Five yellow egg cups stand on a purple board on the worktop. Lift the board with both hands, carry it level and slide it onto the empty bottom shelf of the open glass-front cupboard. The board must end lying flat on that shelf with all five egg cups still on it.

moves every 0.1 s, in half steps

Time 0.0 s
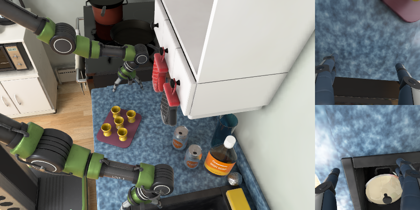C550 R496739326500600500598500520126t500425646i512574647m488574647e431655338 L472739479500600500402500480126t500575645i512426647m488426647e409653466

R496498502t500501500i500499500m500499500 L496498500t500499500i500501500m500501500
R499496503499498498500t500509500i500491500m500491500 L498496501499500498500t500491500i500509500m500509500
R504494505500494496500t500512500i500488500m500488500 L503494501497502495500t500488500i500512500m500512500
R512488510501488493500t500511500i500489500m500489500 L512490501493504490500t500489500i500511500m500511500
R521484516501480488500t500510499i500490499m500490499 L521486501488506484500t500489500i500511500m500511500
R527478527501472484500t500511500i500489500m500489500 L532478502482508477500t500489500i500511500m500511500
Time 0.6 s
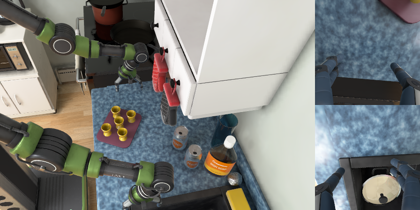C550 R498738327503600500597497526104t500438646i512560647m488560647e430656339 L474738479504600497402504481105t500562646i512440647m488440647e408654467

R528476540501466479500t500511500i500489500m500489500 L539472503480512472500t500489500i500511500m500511500
R521474557506464475500t500512500i500488500m500488500 L541466502479516466500t500489500i500511500m500511500
R509474569508466471500t500511500i500489500m500489500 L538464499480520463500t500489500i500511500m500511500
R488478579514470469500t500502500i500498500m500498500 L530462494482524462500t500499500i500501500m500501500
R466482586516474470500t500511499i500491499m500491499 L522464487484526463500t500492500i500506500m500506500
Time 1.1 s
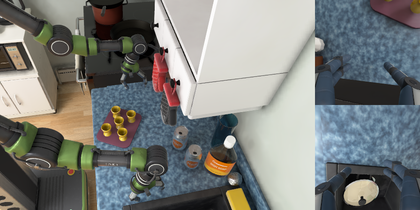C550 R502733339520598507586479547074t500454646i512545647m488545647e420665344 L483732479526595481403524491075t500547646i512455647m488455647e403658469

R445484587521478470500t500502500i500499500m500499500 L510468480488530466500t500497500i500504500m500504500
R431484587523484473500t500512499i500491500m500491500 L499474470490534467500
R422484587525486474500t500499500i500499500m500499500 L488480466494536470500t500496500i500503500m500503500
R417484585523488475500t500499500 L481486460494538470500t500487498i500510499m500510499
R414484584523488475500i500502500m500502500 L474490459496538469500t500496499i500503499m500503499
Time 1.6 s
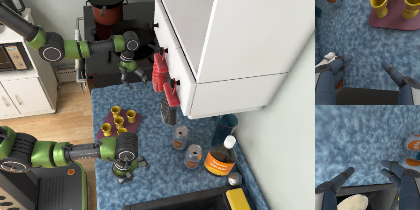C550 R489730358537589525573455552063t500460645i512540647m488540647e395676347 L484727473540585467412546511063t500540646i512460647m488460647e394666467

R412484583522488476500 L471490459496538469500t500502500i500499500m500499500
R413482582522488476500 L467490460496536469500
R413480582520486477500 L467488460496536469500
R415480581520484477500 L468488462495534467500t500502500
R415480581520484477500 L471484463497534466500
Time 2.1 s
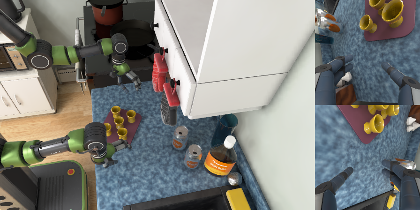C550 R472726376548577541558437551066t500458645i512541647m488541647e371681346 L478724464548574452430565531065t500541646i512459647m488459647e380673463

R415480581522484476500 L472482465497534466500
R416478579522484476500 L472482465497532466500
R422478569521486479500 L473484468496530469500
R432480557518488482500 L475486472498526472500
R448484543514490489500 L481488478498520479500
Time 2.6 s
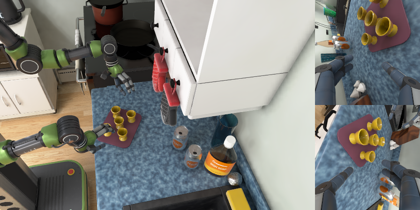C550 R455721392554562556542422546066t500458645i512541647m488541647e351679339 L473721457551561439456579543066t500542646i512459647m488459647e369677460

R463490529512492492500 L485492483499514485500
R477494518 L490496489
L495498494500504496500
R495498503
L497498499
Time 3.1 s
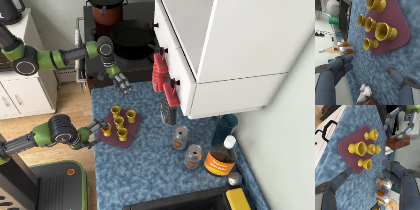C550 R451720396554558561538418543066t500458645i512541647m488541647e347678337 L471720455551557436464582545066t500542646i512459647m488459647e366678459

hold
hold
hold
hold
R497498499 L497498499
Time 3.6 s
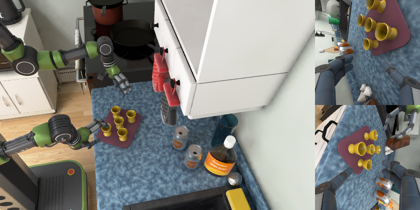C550 R451720396554558561538418543066t500458645i512541647m488541647e347678337 L471720455551557436464582545066t500542646i512459647m488459647e366678459

hold
hold
R497500499
R496508502 L496506495
R497518504 L495518494
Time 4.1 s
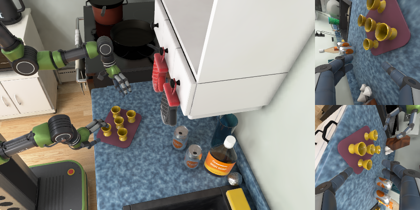C550 R450720396554557561538418543066t500458645i512541647m488541647e347678337 L471720455551557436464582545066t500542646i512459647m488459647e366678459

R498538510 L492538488
R500554513 L489556483
R502566517 L488566479
R503566519 L485566478
R501552520 L488552479
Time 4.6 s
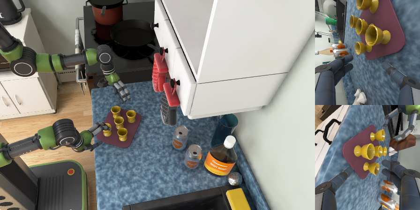C550 R451731399554557561538418543066t500458645i512541647m488541647e349679337 L469731451551557436464582545066t500542646i512459647m488459647e364679458

R501536520 L489536481
R502518517 L490518480
R503508516 L491508482
R503500514 L493502486
R501498511502500499500 L495500489498500501500
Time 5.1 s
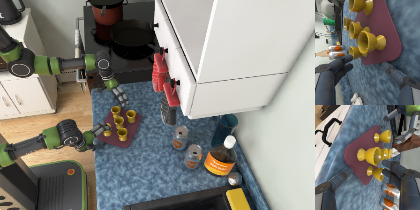C550 R451736402554558561538418544067t500457645i512541647m488541647e351679337 L468736448551558436465582546067t500543645i512459647m488459647e362679457

R498500510 L495500489498502501500
R492500511504498498500 L497500488496504502500
R483500511504496498500t500503501 L497502488496510502500t500498500
R473500513504494498500 L499502485496514502500
R466500517504494498500 L500502482496520502500
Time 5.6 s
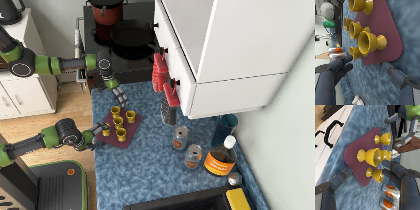C550 R449736403553558562537419545068t500456645i512541647m488541647e350679336 L468735447548558434467581548068t500544645i512459647m488459647e363679457

R459500520504492500500t500504501 L503502479496526502500t500497501
R451502522504490500500t500504500 L503502474496532502500t500496501
R446502526504486500500 L504502471496536502500
R445500529504486498500t500504500 L502502468496536502500
R448498530504486498500 L503502465495538503500t500496500
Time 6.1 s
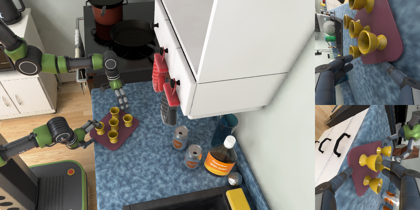C550 R439736406548559565534419548067t500457645i512541647m488541647e346677332 L469735444533558426478581554067t500543646i512459647m488459647e371677458

R450498529504486498500 L499500462495538503500
R452496530505486497500t500504501 L498500459496538502500t500495500
R453498532505486497500 L497500457496538502500
R456498533504486498500 L495500453496538502500
R459498534504486498500t500505500 L492500453497538504500
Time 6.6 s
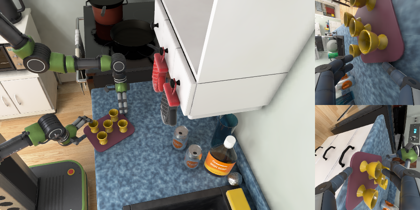C550 R428736412541559570530419551067t500457646i512541647m488541647e345676326 L470735436512558419494581558067t500543646i512459647m488459647e381673459

R462498532504486498500t500506500 L490500452497536504500
R467498532504486498500 L489500454497534504500t500494500
R472498529503486496500 L487500455497532504500
R477496527503488496500 L485500461497528504500
R484496521503490496500 L486500467497524504500
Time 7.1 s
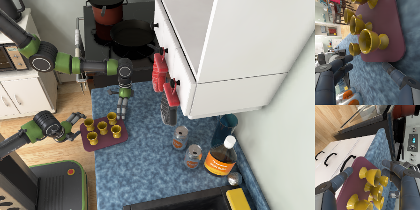C550 R420736417534559573525419553066t500457646i512541647m488541647e347676323 L470735428492558419508582557067t500543646i512459647m488459647e389670456

R490496516 L486500476497516504500
R495496513503494496500 L487500482498510505500t500494499
Rt500506500 L488500488500506504500
R502496508503498496500
hold
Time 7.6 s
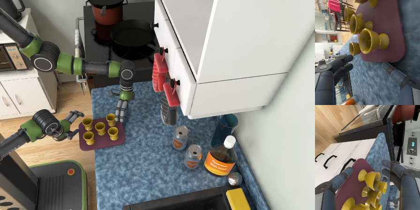C550 R418736419532558575524419553066t500458646i512541647m488541647e347676323 L469735425485558420513581557066t500542645i512459647m488459647e391668455

R504496505 Lt500494500
hold
hold
R501496502504494498500 L494496501
R497496499504490500500t500506500 L495492504500498504500
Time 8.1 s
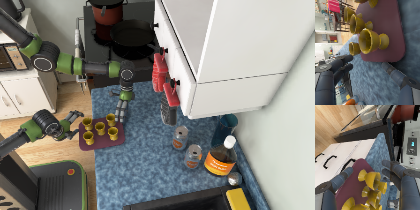C550 R418736419531558575524419553066t500458646i512541647m488541647e347676323 L469735425485558420513581557066t500542645i512459647m488459647e391668455

R491496495505486502500 L494486519498494505500
R486498489507486501500t500503500 L490482534498490505500
R483502479513484498500t500504500i500497500m500497500 L474480553495482504500t500498500
R485508469518484496500t500506499i500493499m500493499 L458482565495474503500t500503500
R492512461523484493500t500510498i500489499m500489499 L439486561492468502500t500505500
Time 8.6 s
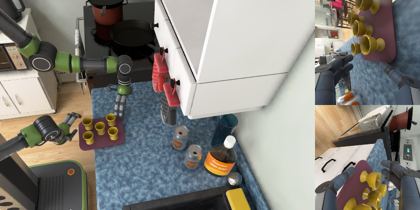C550 R416736416523553582519415549058t500463646i512539647m488539647e343675323 L466732432490556418506583556061t500538645i512459647m488459647e385671458

R497514457528484489500t500501500i500499500m500499500 L421492548490462503500
R500516455530486488500i500499501m500499501 L407498523489458501500
R500516455530488488500t500499501i500500501m500500501 L397502503487454502500
R502516454530488488500t500500501i500497500m500497500 L393504490487452500500
R503516456529490486500t500503500i500496500m500496500 L390504485485450501500
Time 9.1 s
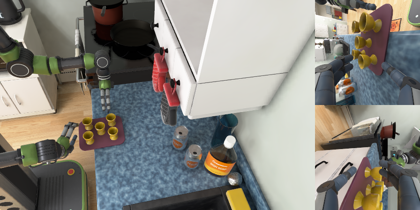C550 R416739407517533593508406532050t500466646i512534647m488534647e333673331 L448732437516550415489586549065t500542645i512459647m488459647e358680456

R504518458531492485500t500504499i500496499m500496499 L395504485484454499500
R506518462531492485500t500503500i500497500m500497500 L400508487481458498500t500499500
R507518463531494485500t500504499i500497499m500497499 L417514494473470495500t500496500i500503500m500503500
R507518465530494483500t500508498i500494499m500494499 L433522499467482492500
R506520466530496483500t500502500i500499500m500499500 L451526504461492488500t500495500i500504500m500504500
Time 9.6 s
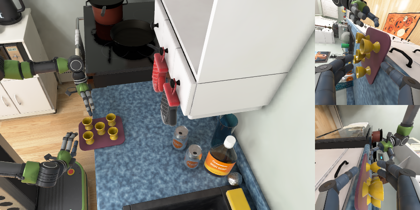C550 R417742399514510599497401511040t500472645i512529646m488529646e335675344 L429734435540536416479593530061t500539645i512461647m488461647e331680448

R506518466530498483500t500506499i500495500m500495500 L461530506459498484500t500489499i500509499m500509499
R506518466530500483500t500499501i500500501m500500501 L467532505460498477500t500499500i500501500m500501500
R506518466531502481500t500505499i500496499m500496499 L472532502464496471500t500492499i500507499m500507499
R507516468530502479500t500499501i500499500m500499500 L474532497471490463500t500499500i500503500m500503500
R508514471527504478500t500502500i500498500m500498500 L478532491476484456500t500495500i500504500m500504500
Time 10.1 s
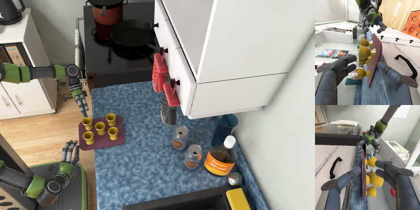C550 R419746392513486598484402488032t500476644i512525646m488525646e346678350 L422740436546505411496600503046t500531645i512468646m488468646e332680446

R515510481522506481500t500498501i500499501m500499501 L480532485480478450500t500488498i500509499m500509499
R524506490518508482500t500502500i500499500m500499500 L484532481484476448500t500496501i500504501m500504501
R531502500513510485500t500499501 L489530477489474450500t500498501i500504500m500504500
R536500505510512484500t500503500i500498500m500498500 L493524472493472454500t500500501
R537502507506516481500t500499500i500501500m500501500 L499518465499472461500t500492498i500506499m500506499
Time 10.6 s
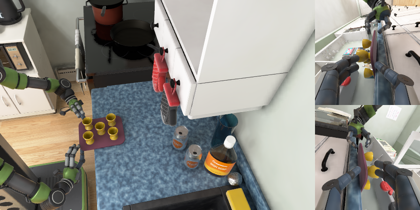C550 R424747390516472595470407477031t500476645i512524646m488524646e356680348 L420745432556476420532595494035t500525645i512474646m488474646e333680446

R532502507506518479500i500500501m500500501 L502512463501474466500t500499500i500501500m500501500
R524504504505520478500t500499500 L502510468504478471500t500496499i500504499m500504499
R512504503503520479500 L501508475505482478500t500503501i500501500m500501500
R504504500501514484500i500499500m500499500 L499506485504488485500i500501501m500501501
R500502500500508491500 Lt500503501i500500501m500500501
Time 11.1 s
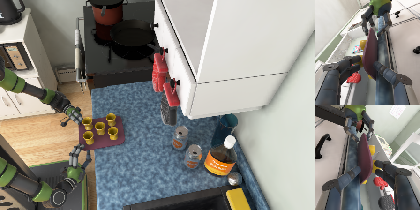C550 R429747391523466591454414479031t500476645i512524647m488524647e360680346 L421747426561466429550586502029t500523645i512477646m488477646e333680448

hold
L500498500500498500500
hold
hold
hold
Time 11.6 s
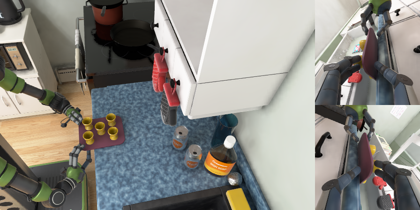C550 R429748391524465591452414480031t500476645i512524647m488524647e360680346 L421747426562465429551586503030t500524645i512477647m488477647e332680449

Rt500504501i500494500m500494500 Lt500495500i500505500m500505500
hold
Rt500505500 Lt500495500i500505500m500505500
Rt500506500i500494500m500494500 Lt500495500i500505500m500505500
Rt500506500i500494500m500494500 Lt500495500i500505500m500505500
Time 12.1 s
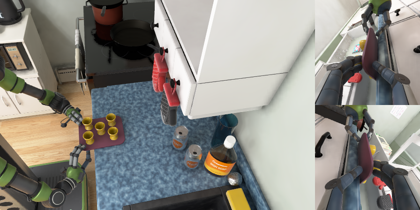C550 R429748391524465591452414480020t500481646i512518647m488517647e360680346 L421747426562465429551586503020t500519645i512482647m488482647e332680449

Rt500506500i500497500m500494500 Lt500495500i500505500m500505500
Rt500506499i500500499m500494499 Lt500495500i500505500m500505500
Rt500506500i500500499m500494500 Lt500495500i500501500m500505500
R500500500t500503500m500494500 Lt500501500m500505500
Rt500499500m500495500 Lm500506500
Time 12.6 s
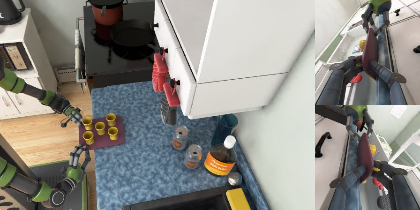C550 R429748391524465591453414480008t500488646i512518647m488509647e360680346 L421747426562465429551586503010t500514646i512484648m488489647e332680449

Rt500502499i500498499m500499499 Lt500501499m500506500
Rt500511495i500491497m500494497 Lt500498499i500503499m500501499
Rt500520491i500485495m500488494 Lt500489496i500509497m500506497
Rt500518491 Lt500481492i500516494m500511494
Rt500519491i500484494m500487494 Lt500476488i500521491m500516492
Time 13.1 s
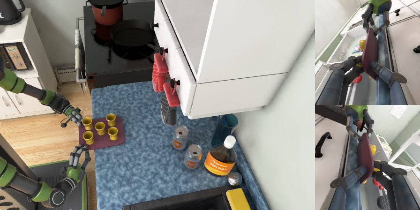C550 R429748391524465591453414480004t500490645i512517647m488507646e360680346 L421747426562465429551586503005t500512645i512486647m488495646e332680449

Rt500520489i500482492m500485492 Lm500515492
Rt500522488i500480491m500483491 Lm500515492
Lt500479489i500521490
hold
hold
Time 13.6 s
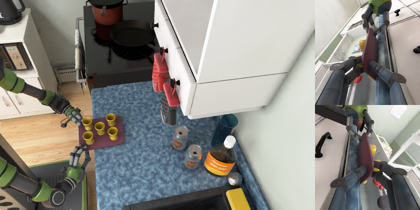C550 R429748391524466591453414480003t500491644i512516646m488506646e360680346 L421747426562465429551586502003t500511644i512486647m488495645e332680449

R500488500 L501490502
R502476499 L501478502
R504460500 L505460502
R507448501 L506448504
R507450501 L506448504
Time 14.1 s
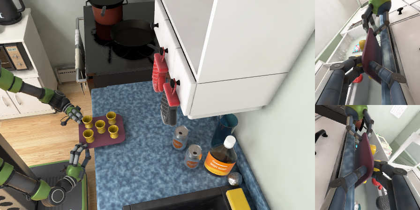C550 R430743392524466591453414480003t500491644i512516646m488506646e355680347 L422742426562466429551586502003t500511644i512486647m488495645e328679447

R504458500 L504460503
R502476499 L503474501
L501488502
hold
hold
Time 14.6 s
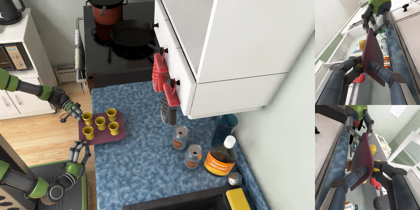C550 R431738392524466591453414480003t500491644i512516646m488506646e350679348 L423737426562466429551586502003t500511644i512486647m488495645e324678446

R499498498
hold
R499494498 L500494500
R503486496 L504486500
R509472496502502499500 L511472499
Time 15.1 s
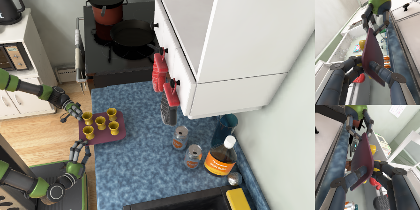C550 R431737392524466591453414480003t500491644i512516646m488506646e350679348 L423737426562465429551586502003t500511644i512486647m488495645e324678446

R517454494 L519454497499502498500
R527432491 L526432494
R534410488 L536410491
R539394485501502497500 L541394489
R543384483 L546384489502502499500
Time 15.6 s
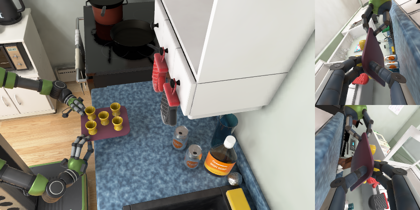C550 R437723390525465590453414480003t500491644i512516646m488506646e345678349 L429723424561465429551586501003t500511644i512486647m488495645e318677446

R543378483 L545378487
R543376483 L545374487
R542374482502502499500t500521489i500480491 L542372486
R540372482 L542372486
R538372482 L540370487499500498500
